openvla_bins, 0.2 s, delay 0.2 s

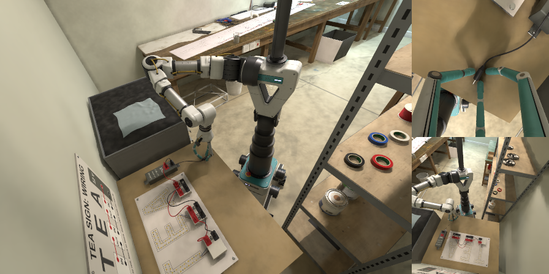R -7 111 1036, -2 75 66, -57 -55 61, 26, tips 0 -20 200, 17 10 199, -17 10 199. Base. Camera 835, -11 -69 -72

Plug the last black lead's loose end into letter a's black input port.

128 128 128 128 128 128 30 128 133 128 125 126 128 130 126 128 128 128 128
